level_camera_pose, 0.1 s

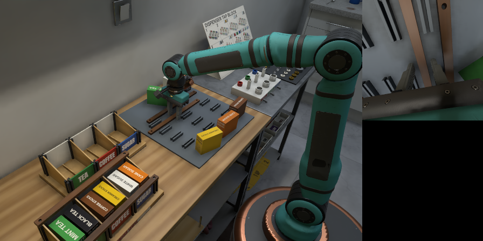R 10 756 1004, 0 100 0, -77 0 64, 36. Camera 780, 3 62 79, 100 -5 0
R503689501500600500423500564036

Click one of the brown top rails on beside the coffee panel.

R503690501500600500423500564036
